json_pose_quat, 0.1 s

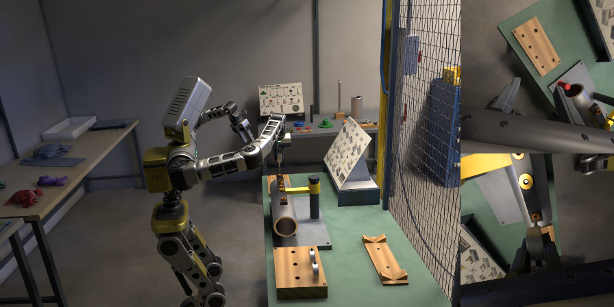R 505 51 1094, 3 26 -97, -99 13 1, 20. L 392 340 1099, 41 0 -91, 55 -80 25, 56. Base. Camera 202 -1639 1775, 4 94 -35, 99 -8 -10
{"right": {"position": [0.505, 0.051, 1.094], "rotation": [0.094, -0.652, 0.747, 0.088], "gripper": 0.020}, "left": {"position": [0.392, 0.340, 1.099], "rotation": [0.067, 0.927, 0.311, 0.198], "gripper": 0.056}, "base": [0.000, 0.000, 0.000]}

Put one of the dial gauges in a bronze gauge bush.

{"right": {"position": [0.505, 0.062, 1.093], "rotation": [0.097, -0.652, 0.747, 0.089], "gripper": 0.009}}
